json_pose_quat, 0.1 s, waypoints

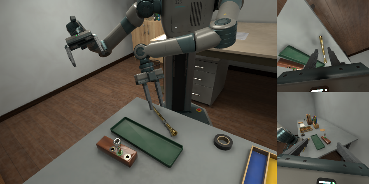R 468 -509 277, 81 45 -37, 41 -89 -19, 128. L 550 -209 46, 45 20 -87, -41 91 0, 42. Camera 1167 -217 523, -84 -10 -54, -6 99 -9
{"right": {"position": [0.468, -0.509, 0.277], "rotation": [0.197, -0.818, -0.126, -0.526], "gripper": 0.128}, "left": {"position": [0.550, -0.209, 0.046], "rotation": [0.247, -0.202, 0.946, 0.054], "gripper": 0.042}}

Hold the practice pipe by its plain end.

{"left": {"position": [0.549, -0.209, 0.046], "rotation": [0.247, -0.203, 0.946, 0.053], "gripper": 0.032}}
